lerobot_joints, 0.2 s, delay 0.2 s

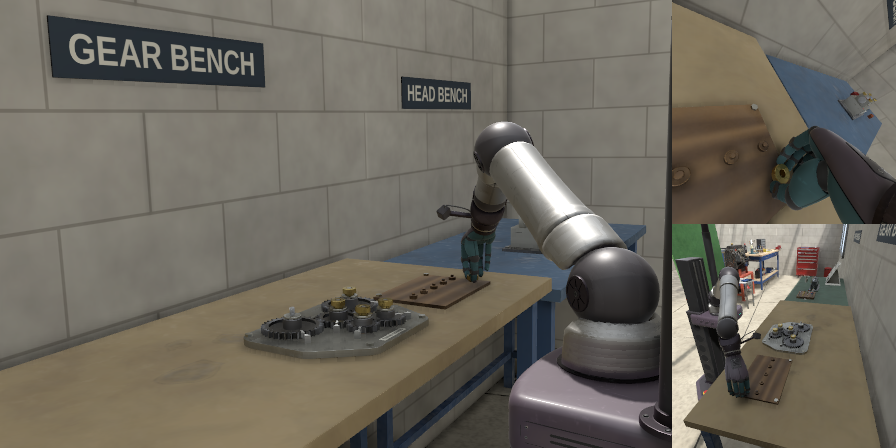R joints 38 59 -28 55 37 35 -20, 543 -551 874, 0 0 -100, 65 -76 0, 22, tips 15 26 125, 21 64 126, 3 63 126, -12 64 122, -28 65 109. Torso joints 598. Base. Camera -191 924 1241, 61 -78 -14, -79 -61 -3
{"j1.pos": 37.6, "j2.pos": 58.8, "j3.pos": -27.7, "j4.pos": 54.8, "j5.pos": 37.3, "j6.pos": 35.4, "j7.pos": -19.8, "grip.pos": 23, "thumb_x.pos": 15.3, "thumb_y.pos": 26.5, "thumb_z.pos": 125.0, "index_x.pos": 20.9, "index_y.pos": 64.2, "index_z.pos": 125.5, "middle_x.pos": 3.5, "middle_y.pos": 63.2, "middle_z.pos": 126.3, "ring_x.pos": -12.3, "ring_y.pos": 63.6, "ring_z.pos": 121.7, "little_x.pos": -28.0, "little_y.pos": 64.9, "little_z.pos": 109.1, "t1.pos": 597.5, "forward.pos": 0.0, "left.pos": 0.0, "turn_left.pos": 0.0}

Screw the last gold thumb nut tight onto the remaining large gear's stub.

{"j1.pos": 37.6, "j2.pos": 58.8, "j3.pos": -27.7, "j4.pos": 54.8, "j5.pos": 37.3, "j6.pos": 35.4, "j7.pos": -19.8, "grip.pos": 6, "thumb_x.pos": 16.2, "thumb_y.pos": 42.6, "thumb_z.pos": 120.7, "index_x.pos": 20.9, "index_y.pos": 57.7, "index_z.pos": 123.6, "middle_x.pos": 3.7, "middle_y.pos": 58.4, "middle_z.pos": 124.0, "ring_x.pos": -12.3, "ring_y.pos": 57.4, "ring_z.pos": 121.7, "little_x.pos": -27.1, "little_y.pos": 59.7, "little_z.pos": 109.1, "t1.pos": 597.5, "forward.pos": 0.1, "left.pos": 0.0, "turn_left.pos": 0.0}
